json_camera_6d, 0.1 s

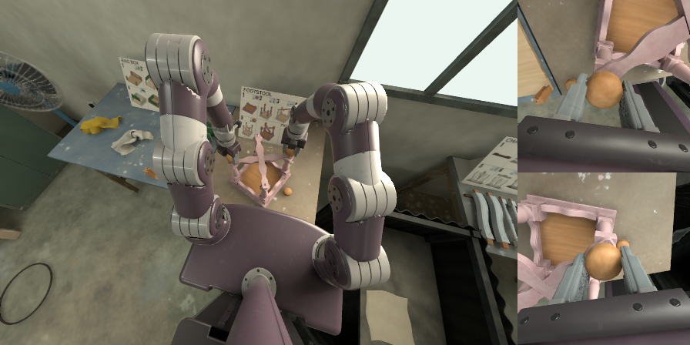R 144 -96 784, 0 45 89, 95 27 -13, 45. L -123 -66 769, -1 45 89, 79 55 -27, 44. Base. Camera 1673, 0 -45 -89
{"right": {"position": [0.144, -0.096, 0.784], "rotation": [0.303, -0.851, 0.430, 0.953, 0.271, -0.135], "gripper": 0.045}, "left": {"position": [-0.123, -0.066, 0.769], "rotation": [0.615, -0.702, 0.359, 0.788, 0.552, -0.273], "gripper": 0.044}, "base": [0.000, 0.000, 0.000]}

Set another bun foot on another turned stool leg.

{"right": {"position": [0.145, -0.094, 0.788], "rotation": [0.303, -0.851, 0.429, 0.953, 0.272, -0.135], "gripper": 0.035}, "left": {"position": [-0.121, -0.064, 0.774], "rotation": [0.615, -0.702, 0.359, 0.788, 0.551, -0.273], "gripper": 0.034}, "base": [0.000, 0.000, 0.000]}
